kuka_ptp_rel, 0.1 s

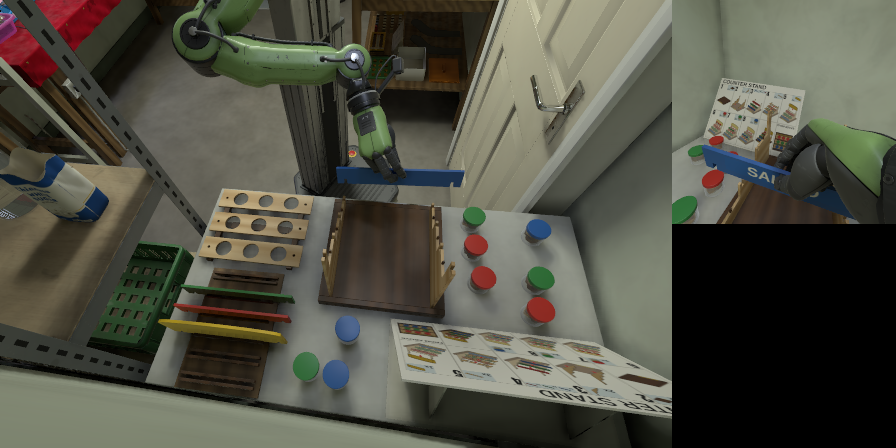R joints -26 65 129 -70 119, 431 -406 213, 50 8 -86, 44 -88 17, 1, tips 15 40 124, 24 56 125, 6 56 125, -10 38 59. Torso joints 804. Base. Camera 599 -829 741, -33 40 -85, 82 56 -6

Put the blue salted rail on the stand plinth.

PTP_REL {A1 0.33, A2 -0.44, A3 -0.10, A4 -0.06, A5 -0.56}
GRIP(0.0)
